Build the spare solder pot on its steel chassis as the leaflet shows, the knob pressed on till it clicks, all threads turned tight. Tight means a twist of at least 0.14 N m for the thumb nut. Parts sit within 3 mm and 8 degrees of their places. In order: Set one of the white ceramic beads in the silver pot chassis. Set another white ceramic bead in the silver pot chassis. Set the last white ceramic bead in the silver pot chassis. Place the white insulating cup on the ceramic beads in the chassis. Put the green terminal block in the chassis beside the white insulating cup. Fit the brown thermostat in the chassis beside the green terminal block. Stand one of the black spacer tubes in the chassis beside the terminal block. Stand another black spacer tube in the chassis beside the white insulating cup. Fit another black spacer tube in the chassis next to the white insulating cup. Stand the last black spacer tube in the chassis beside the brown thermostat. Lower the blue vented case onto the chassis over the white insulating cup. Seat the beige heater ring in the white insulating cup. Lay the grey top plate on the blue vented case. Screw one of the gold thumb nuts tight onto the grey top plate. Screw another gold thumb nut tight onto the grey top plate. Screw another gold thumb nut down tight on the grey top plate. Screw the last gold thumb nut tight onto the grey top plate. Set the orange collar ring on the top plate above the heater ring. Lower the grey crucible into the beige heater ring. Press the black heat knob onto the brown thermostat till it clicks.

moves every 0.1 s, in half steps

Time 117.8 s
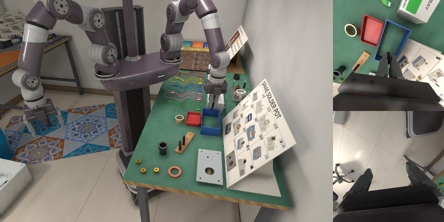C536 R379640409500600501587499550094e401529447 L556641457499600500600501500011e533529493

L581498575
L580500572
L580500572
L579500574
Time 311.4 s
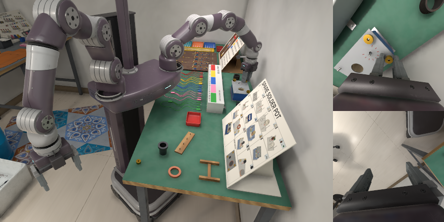C536 R416640353500600501570499572094e427529395 L627656548500600500583500555027e574558530

L497498501500398500500
L497498501500398500500
L497498501500396500500
L498498499500396500500
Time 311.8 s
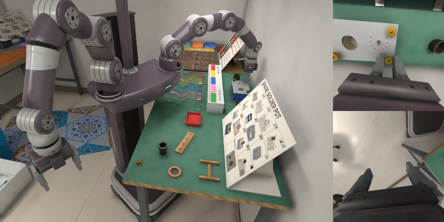C536 R416640353500600501570499572094e427529395 L627656548500600500520500598027e574558530

L498498499500398500500
L499498502500398500500
L499498502500396500500
L498498499500396500500
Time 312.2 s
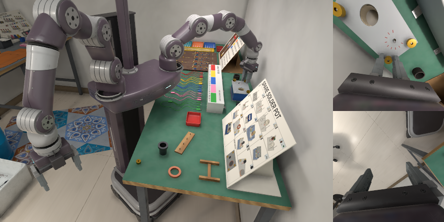C536 R416640353500600501570499572094e427529395 L627656548499600500445499584027e574559530

L498498499500398500500
L499498502500396500500
L499498502501396498500
L498498499501404498500
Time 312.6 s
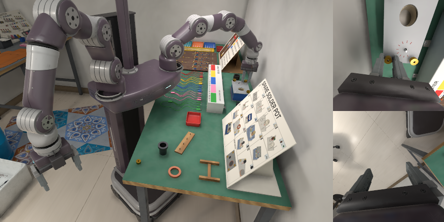C536 R416640353500600501570499572094e427529395 L627656548499600500402499522027e574559530

L498498499498440499500
hold
L499498502500498500500
L499498502500500500473
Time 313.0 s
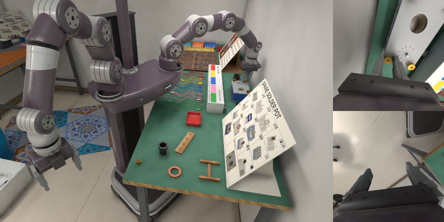C536 R416640353500600501570499572094e427529395 L627656548499600499400499504027e574559530

L498498499
hold
hold
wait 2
L498498499500544500500
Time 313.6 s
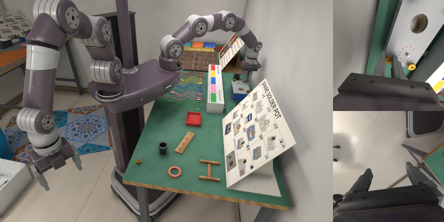C536 R416640353500600501570500572094e427529395 L627656548499600499400499508020e574559530

L498498499500588500500
L498498499500604500500
L498498499500606500500
L498498499500606500500
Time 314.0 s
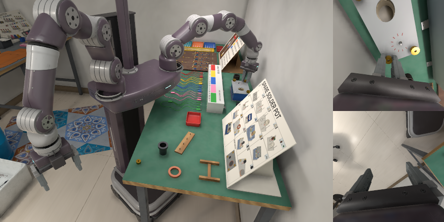C536 R416640353500600501570499572094e427529395 L627656548499600500435499576020e574559530

L498498499500606500500
L498498499498606499500
L498498499498606499500
L499498497500604500500
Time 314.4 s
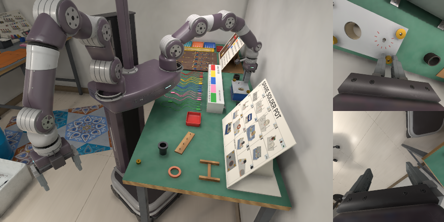C536 R416640353500600501570499572094e427529395 L627656548499600500509500600020e574559530

L499496497500604500500
L498496499500606500500
L497496498500606500500
L497498498500608500500
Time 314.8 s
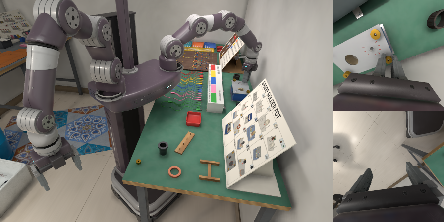C536 R416640353500600501570500572094e427529395 L627656548500600500577500564019e574559530

L497498498500598500500
L497498498500562500500
hold
L497498498499506502500
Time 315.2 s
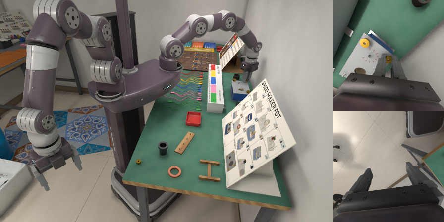C536 R416640353500600501570500572094e427529395 L627656548500600500595500532019e574559530

hold
hold
L496498500500544500500
L496498500500580500500
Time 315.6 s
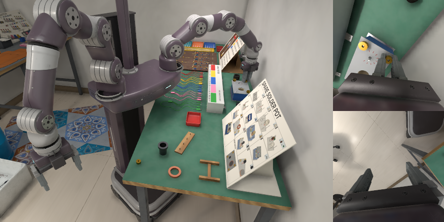C536 R416640353500600501570500572094e427529395 L627656548500600500599500511020e574559530

L497498498500560500500
L497498498500522500500
L496498500
hold
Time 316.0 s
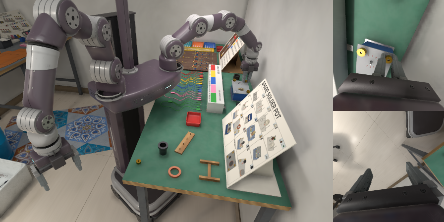C536 R416640353500600501570500572094e427529395 L627656548500600500600500493020e574559530

L496498500499500502510
L496498500499500502508
hold
hold
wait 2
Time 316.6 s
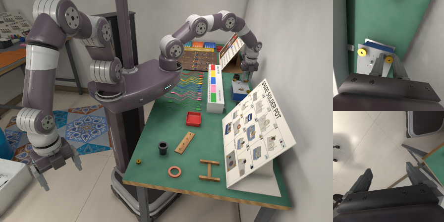C536 R416640353500600501570499572094e427529395 L627656548499600499600501493028e574559530

L497478498
L490460489501498498500
L470460465500490500500
L453468440500482500500
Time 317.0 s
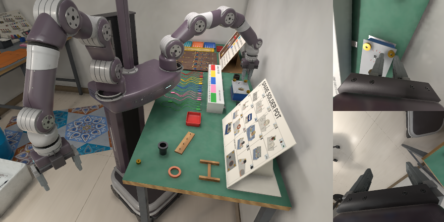C536 R416640353500600501570500572094e427529395 L624651544500600500600500496028e571552527

L441482425500478500500
L435492416500476500503
L434498413499476502500
L434500413499476502500
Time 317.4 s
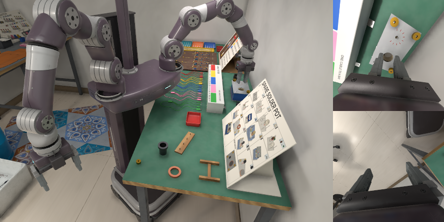C536 R416640353500600501570500572094e428529395 L611648527500600500599500513031e564540518

L433500415499476502500
L433500415497476501500
L433500415497476501500
L433500415499476502500
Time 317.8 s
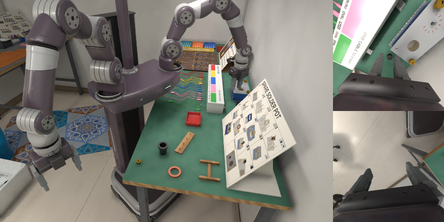C536 R416640353500600501570500572094e428529395 L597648509501600500595499531031e557533508

L433500415499476502500
L434500413497476501503
L434500413496476502500
L433500415498476503500
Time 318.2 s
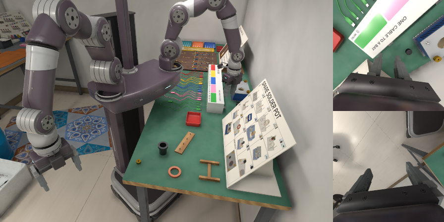C536 R416640353500600501570500572094e428529395 L583648490501600501588499548034e550530497

L433500415499476502500
L433500415497476501500
L432498417497476501500
L429498417496474502500
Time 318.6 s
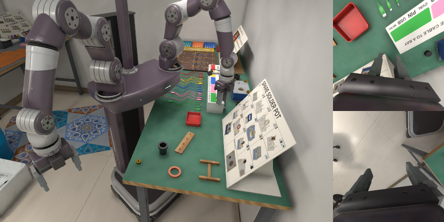C536 R416640352500600501570499572094e428529395 L569648472501600501578498563034e542528486

L425500420496474502500
L423500423498476503503
L421500426498476503500
L417500429496476502500
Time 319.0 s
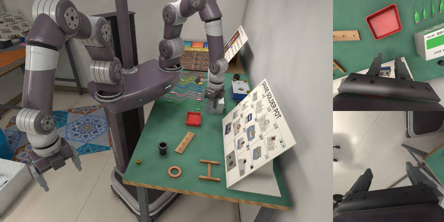C536 R416640352500600501570499572094e428529395 L552648455500600502565498576037e533527476

L415500432497476501500
L413500435499476502500
L412500437498476503500
L412500437498476503500
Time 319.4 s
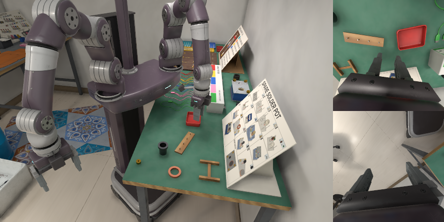C536 R416640352500600501570499572094e428529395 L534648441501600502550498587037e522528468

L412500437498476503500
L412500437496476502503
L412498437496476502500
L412498437498476503500
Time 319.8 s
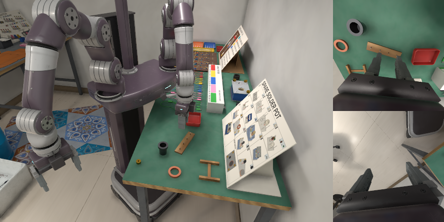C536 R416640352500600501570499572094e428529395 L515648428501600501534498594040e511530461

L412500437498474503500
L412500437498474503500
L412500437499476502500
L414498438499476502500
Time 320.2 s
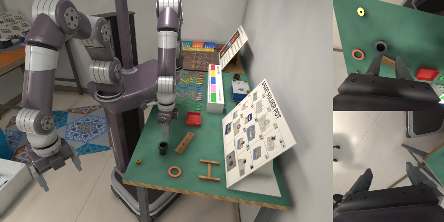C536 R416640352500600501570499572094e428529395 L497649414501600502515498599040e500534454

L412498437499476502500
L412500437498476503503
L414506438498474503500
L420516443499476502500
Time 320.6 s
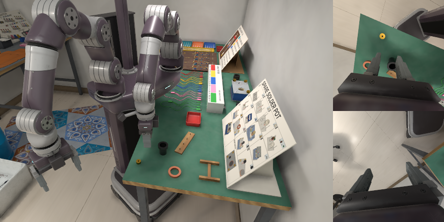C536 R416640352500600501570499572094e428529395 L478649400501600502497498600043e490542447

L443544459499484502500
L469568478
L488564493497498501500
L497546501
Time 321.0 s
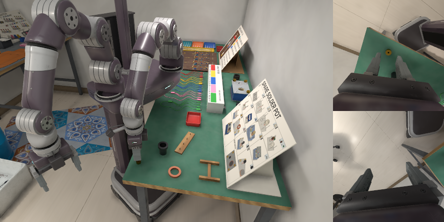C536 R416641352500600501570499572094e428529395 L470661394501600502489498599043e484554440

L501522503
hold
L500498500
hold
hold
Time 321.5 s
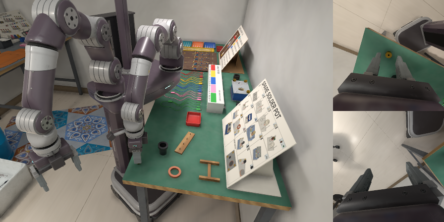C536 R416640352500600501570499572094e428529395 L470664394500600501489499599043e484556440

hold
L502500504
hold
L503498502
hold
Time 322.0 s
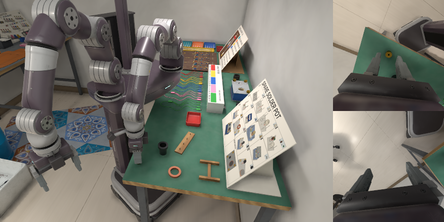C536 R416640352500600501570499572094e428529395 L470664394500600501489499599043e484556440

hold
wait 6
L499516502
L498532503
L498536503
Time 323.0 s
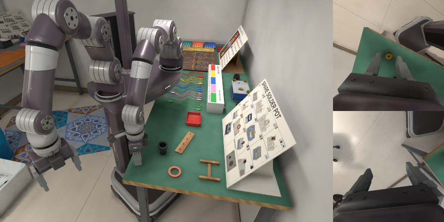C536 R416640352500600501570499572094e428529395 L470667394500600501489499599043e484558439

L501530503
L501518503
hold
hold
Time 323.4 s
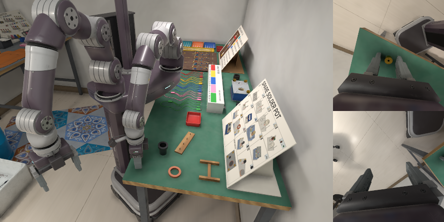C536 R416640352500600501570499572094e428529395 L470672394500600501489499599043e484562438

L501498503499500502460
L502498501499500502460
L502498501500500500472
hold
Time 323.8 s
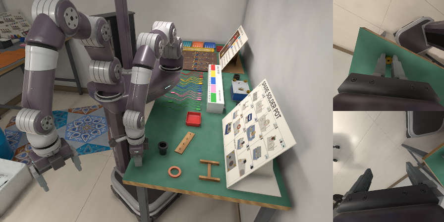C536 R416640352500600501570499572094e428529395 L470672394500600501489499599019e484562438

hold
hold
L501500503
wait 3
L501478503
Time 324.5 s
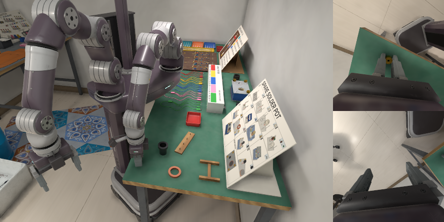C536 R416641352500600501570499572094e428529395 L470672395500600501489499599019e484562438

L501454503
L499426502
L501408506
L516408515500494500500
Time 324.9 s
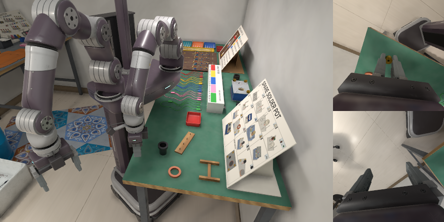C536 R416640352500600501570499572094e428529395 L470655395500600500489500599019e485551442

L536422530500486500500
L560452547503476499500
L578482564503470499500
L587498569503468499500
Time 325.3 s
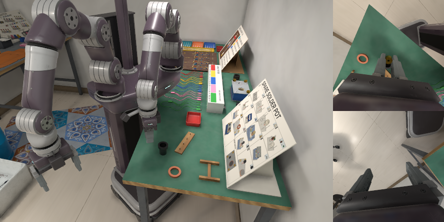C536 R416640352500600501570499572094e428529395 L484647405499600500471499596019e493538450

L588500570501466498500
L587498569501466498500
L585498571501466498500
L585500571501466498500
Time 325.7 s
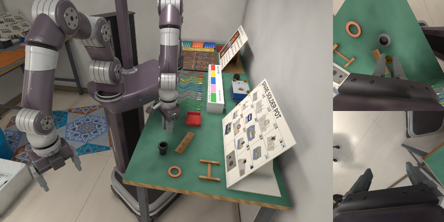C536 R416640352500600501570499572094e428529395 L502647420499600500448499585019e503532457

L587500572501466498500
L588500570501466498500
L588500570501466498500
L587500572501466498500
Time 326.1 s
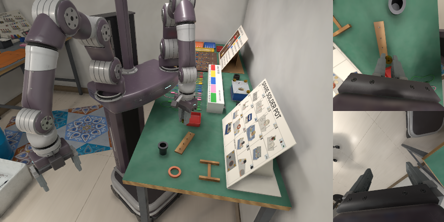C536 R416640352500600501570499572094e428529395 L521647435498600500428499569019e513528464

L587498572502466497500
L586498573502466497500
L585500575502466497500
L584500577501466498500
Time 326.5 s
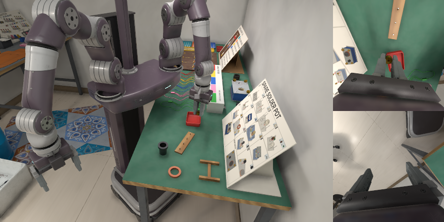C536 R416640352500600501570499572094e427529395 L539647450498600500413499549019e524526473

L581500577503466499500
L579500581504466498500
L578500582502466497500
L579500585502466497500
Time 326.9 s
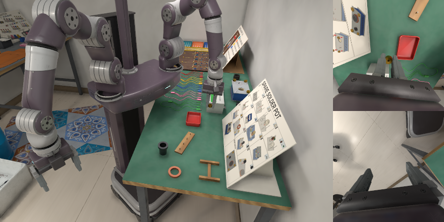C536 R416640352500600501570499572094e427529395 L556647466498600499403498525019e534525482

L579500585502466497500
L577500584504466498500
L576500586503466499500
L574498585503466499500
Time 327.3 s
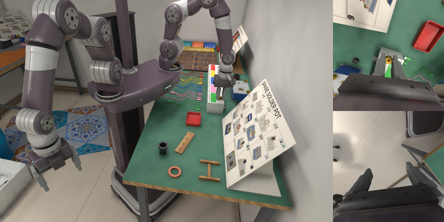C536 R416640352500600501570499572094e427529395 L572647483498600499400498500019e543527492

L576498586504466498500
L575500583504466498500
L574500585501466498500
L576500586501466498500
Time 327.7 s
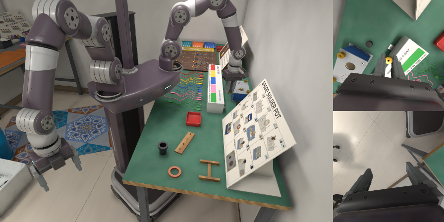C536 R416640353500600501570499572094e427529395 L588648501498600499403498475019e552530502

L574500585503466499500
L570502577503466499500
L560506569501470498500
L539518546501482498500
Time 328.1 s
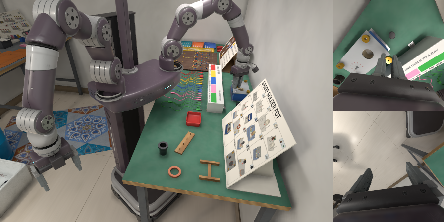C536 R416640353500600501570499572094e427529395 L602649516498600498412498453019e560536511

L518526523
L506518509502498497500
hold
hold
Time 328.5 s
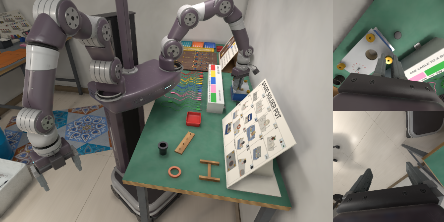C536 R416640353500600501570499572094e427529395 L603652517499600500412499452019e562539513

hold
hold
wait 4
L500502500
L500504500
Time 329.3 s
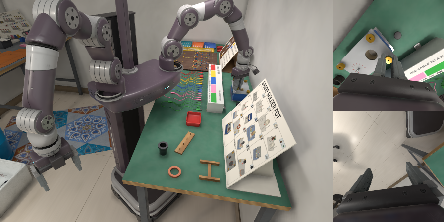C536 R416640353500600501570499572094e427529395 L603653517499600500412499452019e562539513

L498506499
L497508501
L499508502
L499508502
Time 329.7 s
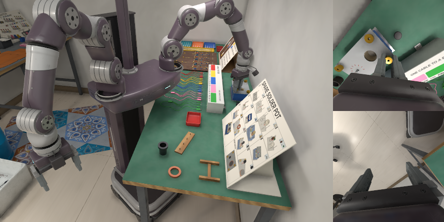C536 R416640353500600501570499572094e427529395 L603655517499600500412499452019e563540513

L500504500500500500500
hold
hold
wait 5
L498504499
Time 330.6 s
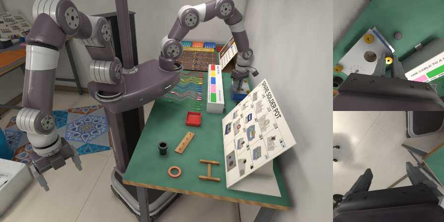C536 R416640353500600501570499572094e427529395 L603655517499600500412499452019e564541513

L498508499500508500500
L500506500500544500500
L500502500500584500500
L500502500500604500500
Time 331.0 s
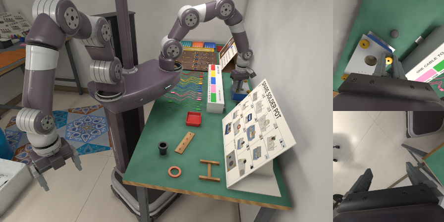C536 R416640353500600501570499572094e427529395 L603656517499600500402499482019e564541513

L500502500500608500500
L500502500500608500500
L500502500500606500500
L500502500500608500500
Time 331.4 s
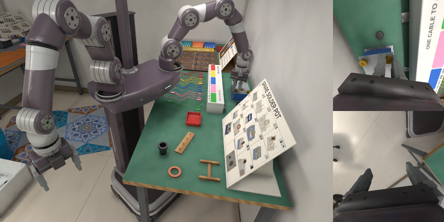C536 R416640353500600501570499572094e427529395 L603656517500600500419500559019e564541513

L500502500500608500500
L500502500500608500500
L500502500500608500500
L500502500500608500500
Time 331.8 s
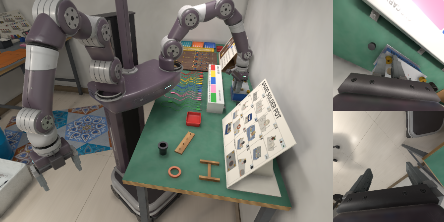C536 R416640353500600501570499572094e427529395 L603656517500600500486500599019e564541513

L500502500500608500500
L500502500500608500500
L500502500500606500500
L500502500500606500500
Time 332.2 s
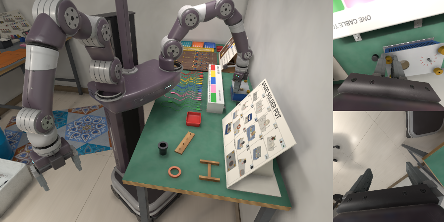C536 R416640353500600501570499572094e427529395 L603656517500600499562501579019e564541513

L500500500500608500500
L500500500500608500500
L500500500500606500500
L500500500500606500500
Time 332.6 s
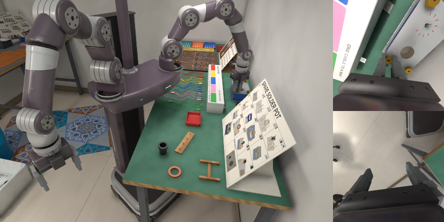C536 R416640353500600501570499572094e427529395 L603656517499600499600501509019e564541513

L500500500501606498500
L500500500501606498500
L500500500500606500500
L500500500500606500500
